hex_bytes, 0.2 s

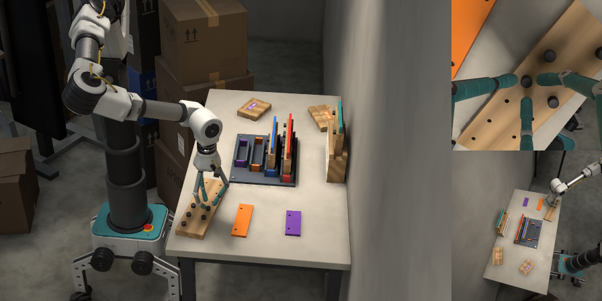R -56 1323 1621, 0 100 0, -99 0 12, 26, tips 0 -19 200, 17 10 200, -17 9 200. Base. Camera 1381, 0 57 82, 100 0 0

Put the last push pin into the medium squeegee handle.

8017FF898800800800DA4800800800800800800800800800800800800
